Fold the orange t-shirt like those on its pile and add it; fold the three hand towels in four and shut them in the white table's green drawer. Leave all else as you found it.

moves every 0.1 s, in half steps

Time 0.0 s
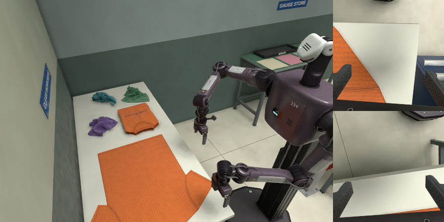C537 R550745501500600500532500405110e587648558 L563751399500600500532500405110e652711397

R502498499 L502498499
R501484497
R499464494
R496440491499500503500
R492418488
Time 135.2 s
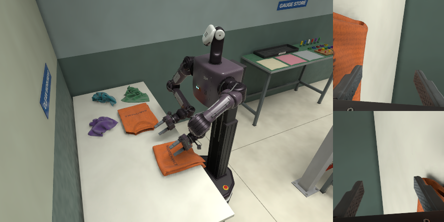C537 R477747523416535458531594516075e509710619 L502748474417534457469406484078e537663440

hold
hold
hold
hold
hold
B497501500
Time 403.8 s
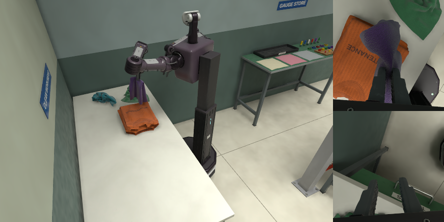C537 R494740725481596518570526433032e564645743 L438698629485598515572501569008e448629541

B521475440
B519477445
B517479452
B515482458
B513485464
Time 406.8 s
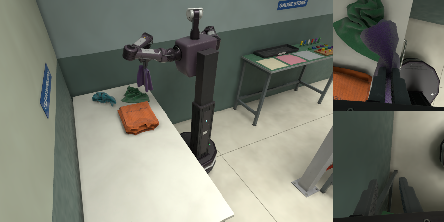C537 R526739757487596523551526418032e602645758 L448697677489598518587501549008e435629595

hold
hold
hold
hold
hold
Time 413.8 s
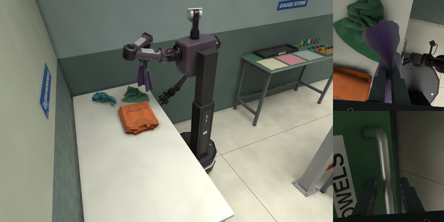C537 R465809686425558469553582522035e564708711 L448697677489598518587501549008e435629595

hold
R502498499500500500492
hold
R502496499500500500492
hold
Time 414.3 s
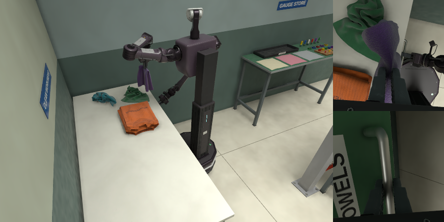C537 R465809686425558469553582522013e564708711 L448697677489598518587501549008e435629595

R504498500500500500495
hold
hold
hold
R504500500500502500495
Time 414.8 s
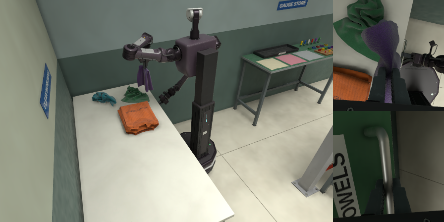C537 R465809686425558469553582522012e564708711 L448697677489598518587501549008e435629595

R512500503
R521500508
R537500513
R551500520
R557500522
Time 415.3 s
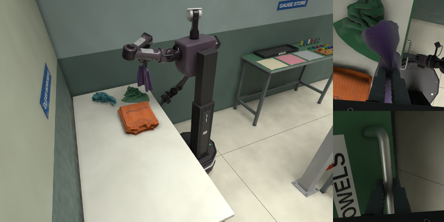C537 R473809689424558469553582522012e569707717 L448698677489598518587500549008e435629595

R554500521
R551500518498500501500
R549500519
R549500519
R551500520
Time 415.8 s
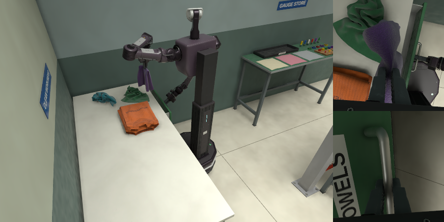C537 R485809694424558469553582522012e579706725 L448698677489598518587500549008e435629595

R551500520
R551500520
R551500518
R551500518
R551500518
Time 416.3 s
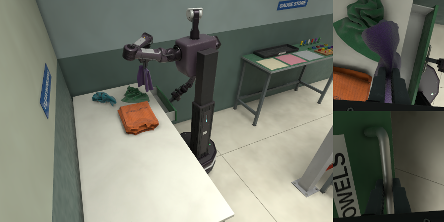C537 R498809700424557469553582522012e589704731 L448697677489598518587501549008e435629595

R551500518
R551500518
R551500518
R543500515
R532500512
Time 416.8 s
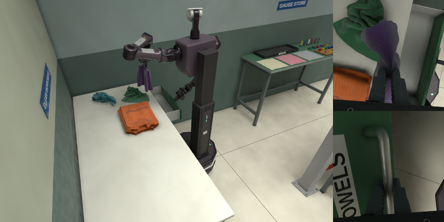C537 R510809704424558469553582522012e597701734 L448697677489598518587501549008e435629595

R518500505
R510500502
hold
hold
hold
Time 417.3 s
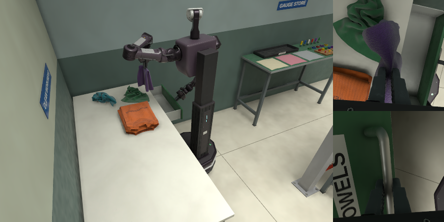C537 R511809705424557469553582522012e598701735 L448697677489598518587501549008e435629595

hold
R507500501
R512500503
R515500504
R515500504
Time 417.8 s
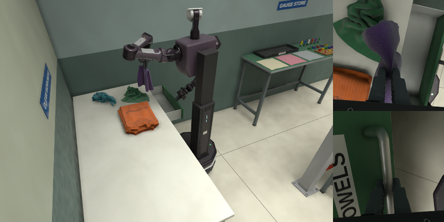C537 R513809706424557469553582522012e599701735 L448697677489598518587501549008e435629595

R515500504e513502500
R515500504e515502499
R515500504e513500499
R515500504
R515500504
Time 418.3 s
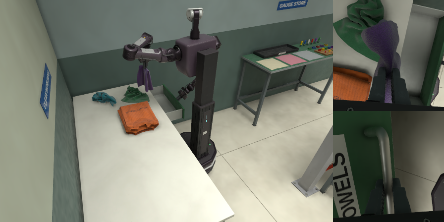C537 R516809707424557469553582522012e603701735 L448697677489598518587501549008e435629595

R515500504
R515500504
R515500504
R512500503
R512500503
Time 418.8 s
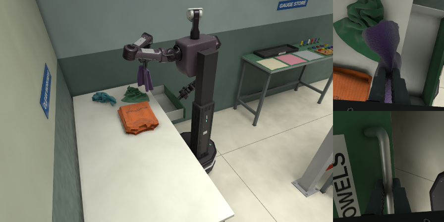C537 R519809708424557469553582522012e604700736 L448697677489598518587501549008e435629595

R515500504
R518500505
R515500504
R514500502
R514500502
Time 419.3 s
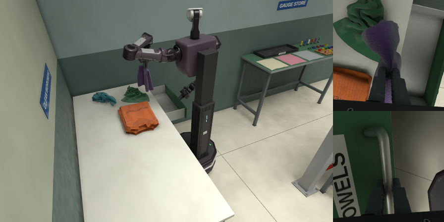C537 R521809709424557469553582522012e606699736 L448697677489598518587501549008e435629595

R515500504
R515500504
R515500504
R515500504
R515500504
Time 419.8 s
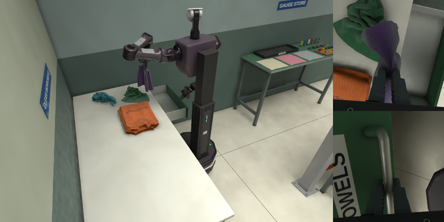C537 R525809710424557469553582522012e608699736 L448697677489598518587501549008e435629595

R515500504
R514500502
R515500504
R515500504
R515500504
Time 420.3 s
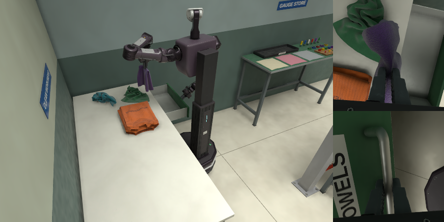C537 R527809712424557469553582522012e610698737 L448697677489598518587501549008e435629595

R515500504
R515500504
R515500504
R515500504
R515500504
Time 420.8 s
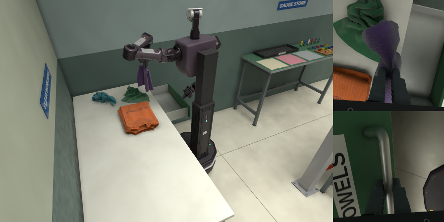C537 R530809713424557469553582522012e611697737 L448697677489598518587501549008e435629595

R515500504
R514500502
R514500502
R515500504
R515500504
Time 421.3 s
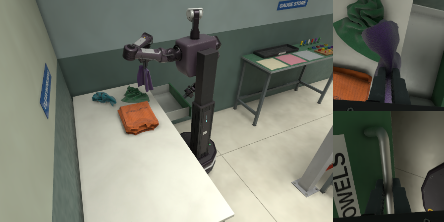C537 R533809714424557469553582522012e613697737 L448697677489598518587501549008e435629595

R515500504
R515500504
R515500504
R515500504
R515500504
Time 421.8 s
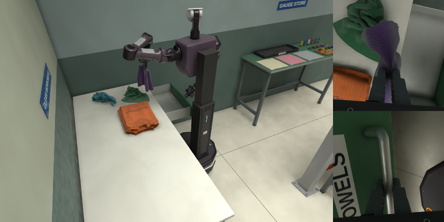C537 R536809715424557469553582522012e615696737 L448697677489598518587501549008e435629595

R515500504
R514500502
R515500504
R515500504
R515500504
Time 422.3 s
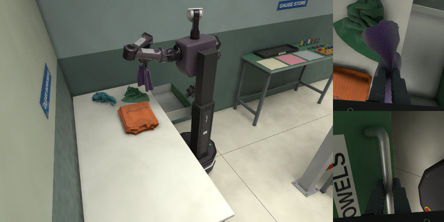C537 R539809716424557469553582522012e616695737 L448697677489598518587501549008e435629595

R514500502
R514500502
R515500504
R515500504e512500497
R515500504e514500496
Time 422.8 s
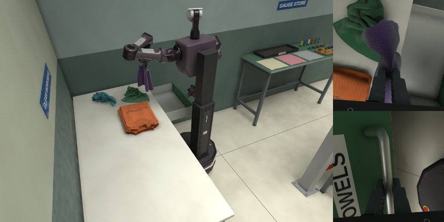C537 R542809718424557469553582522012e618695737 L448697677489598518587501549008e435629595

R515500504
R515500504
R514500502
R515500504
R515500504
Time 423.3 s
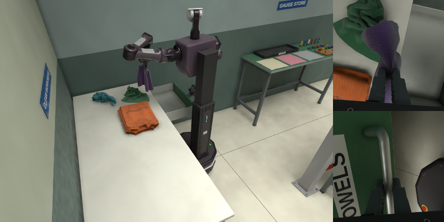C537 R544809719424557469553582522012e620694737 L448697677489598518587501549008e435629595

R515500504
R515500504
R515500504
R515500504
R514500502
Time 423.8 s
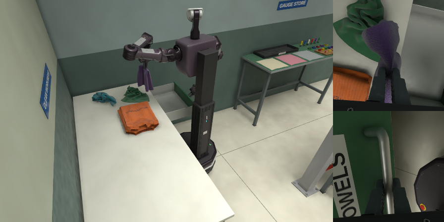C537 R547809720424557469553582522012e621694736 L448697677489598518587501549008e435629595

R514500502
R514500502
R517500503
R520500506
R526500508
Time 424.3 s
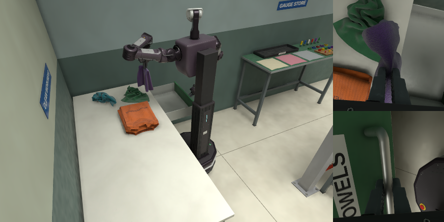C537 R548809720424557469552582522012e622694736 L447698677489598518587500549008e435629595

R504500498500500500500
hold
hold
hold
hold
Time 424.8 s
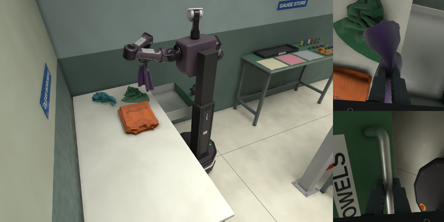C537 R548809720424557469552582522012e622694736 L448697678489598518587501549008e435629595

hold
hold
hold
hold
hold
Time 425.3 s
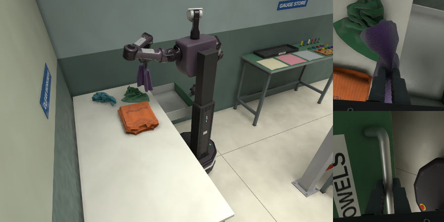C537 R548809720424557469552582522012e622694736 L448697677489598518587501549008e435629595

hold
hold
hold
hold
hold
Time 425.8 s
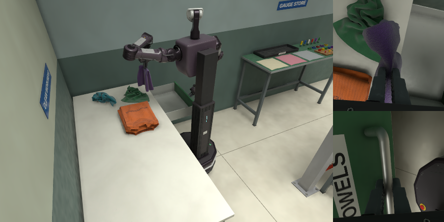C537 R548809720424557469552582522012e622694736 L448697677489598518587501549008e435629595

hold
hold
hold
hold
hold
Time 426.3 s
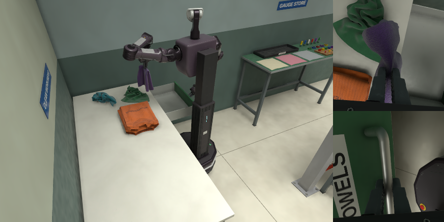C537 R548809720424557469552582522012e622694736 L448697677489598518587501549008e435629595

hold
hold
hold
hold
hold
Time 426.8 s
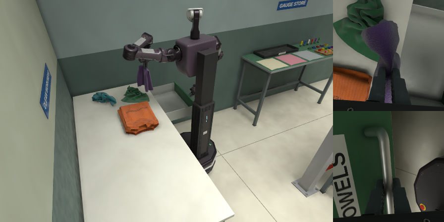C537 R548809720424557469552582522012e622694736 L448697677489598518587501549008e435629595

hold
hold
hold
hold
hold
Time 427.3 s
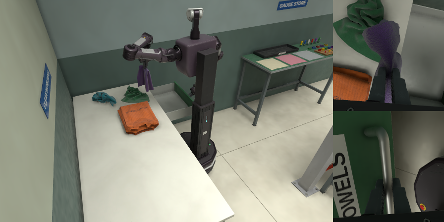C537 R548809720424557469552582522012e622694736 L448697677489598518587501549008e435629595

hold
hold
hold
hold
hold
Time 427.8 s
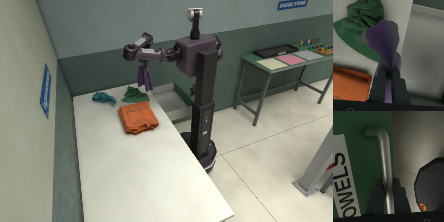C537 R548809720424557469552582522012e622694736 L448697677489598518587501549008e435629595

hold
hold
hold
hold
hold
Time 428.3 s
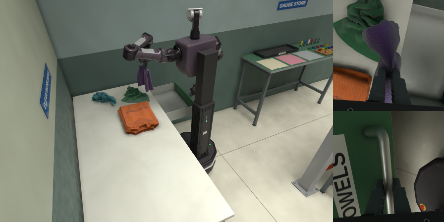C537 R548809720424557469552582522012e622694736 L448697677489598518587501549008e435629595

hold
hold
hold
hold
hold
R504500498499500498532
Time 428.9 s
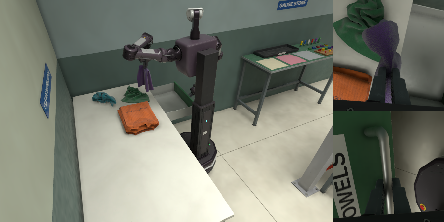C537 R548809720424557469552582522012e622694736 L448697677489598518587501549008e435629595

hold
hold
hold
hold
hold
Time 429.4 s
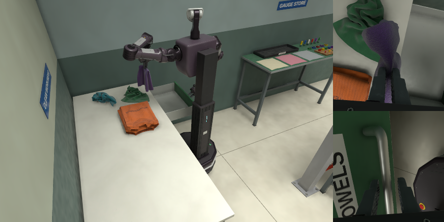C537 R549809720424557469553582522034e622694736 L448697677489598518587501549008e435629595

hold
hold
hold
hold
hold
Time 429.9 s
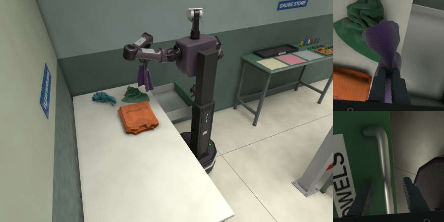C537 R549809720424557469553582522044e622694736 L448697677489598518587501549008e435629595

hold
hold
R499498498
hold
hold
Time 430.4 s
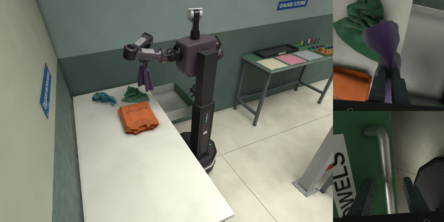C537 R548809720424557469553582522044e622694736 L448697677489598518587501549008e435629595

hold
R519494507
R537486513
R546468518500502500500
R541450523500508500500
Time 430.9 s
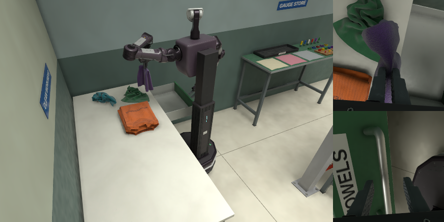C537 R555805723424558469553582521044e627689738 L448697677489598518587501549008e435629595

R526448523501518497500
R509448520501526497500
R501440522501530497500
R499428527500532496500
R498418529500530496500
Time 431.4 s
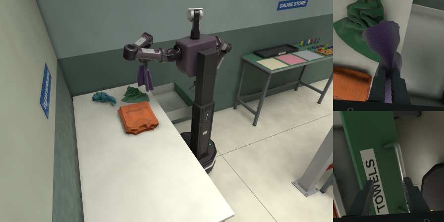C537 R558789730421560488560580508044e641675737 L448697677489598518587501549008e435629595

R498412529501528497500
R497412530501528497500
R496412529499526498500
R495412527499524498500
R495414527501522497500
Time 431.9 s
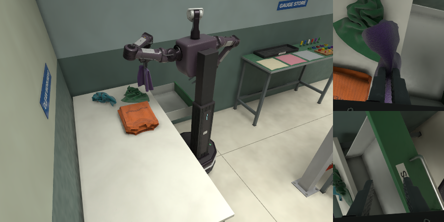C537 R557765738423563509563578492044e655659730 L448697677489598518587501549008e435629595

R495428522501518497500
R496450515499512498500
R497474508500506500500
hold
hold
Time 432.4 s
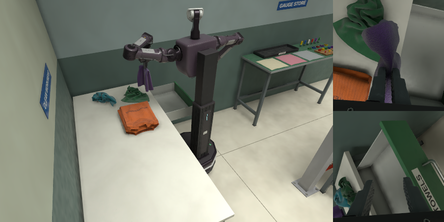C537 R556753742425564517563577486044e659653725 L448697677489598518587501549008e435629595

hold
hold
hold
L506498504501506502500
L513498514499514503500
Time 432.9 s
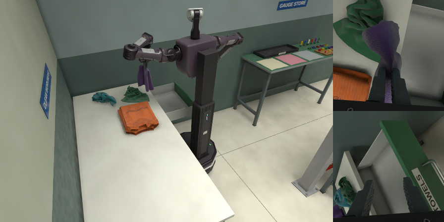C537 R556753742425564516563577486044e659653725 L448697678489598518588501548008e435628596

L522500523497522504500e495474536
L528502531497528504500e493474541
L529502533499530503497e496476544
L527502534500530504500e498474543
L526502532498530505500e500472547
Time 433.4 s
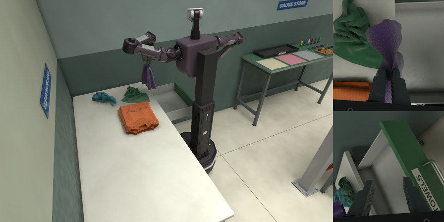C537 R556754742425564516563577486044e659653725 L455698687490598519597505525008e434621606

L524502533498530505500e502470547
L522504534500530504500
L522506532500530504500
L519506531497530504500
L518504534497530504500
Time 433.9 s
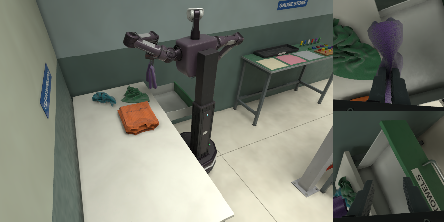C537 R556754742425564516563577486044e659653725 L461700696491598519599510497008e435614619

L518506534500530504500
L515508533500528504500
R501498497 L513508533499528507500
L512510534499530507500
L513514536501530506500e512488545
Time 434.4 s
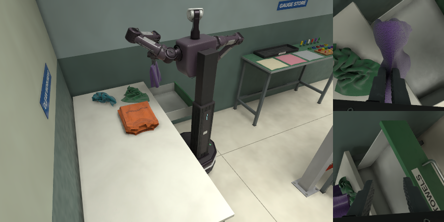C537 R556753742425564516563577486044e659653725 L465702705491598519595514473008e437611631

L511520537502528508500
L510522540502530508500
L510524540501530506500
L508526540502528508500
L506528537500528509500
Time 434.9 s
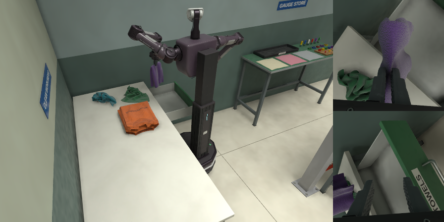C537 R556754742425564516563577486044e659653725 L468709718490597522582521446008e441610645

L505530535499530507500
L505532533501530506500
L502532528502528508497e497530530
L500532524502528508500e496534529
L500538520502526508500e498532528
